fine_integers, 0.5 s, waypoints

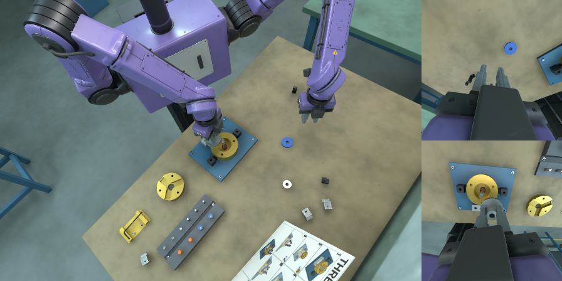R 308 -8 160, 1 -1 -100, 60 -80 1, 23. L 400 311 134, 0 1 -100, -45 -89 -1, 25. Base. Camera 678 -67 898, -44 6 -90, 43 89 -15
30809,-799,15990,29670,9955,36,2267,40038,31057,13417,-30465,7311,102,2494,0,0,0

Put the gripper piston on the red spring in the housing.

30301,2430,13047,29751,9962,5,1530,40044,31075,13399,-30476,7314,100,2494,-2,0,4
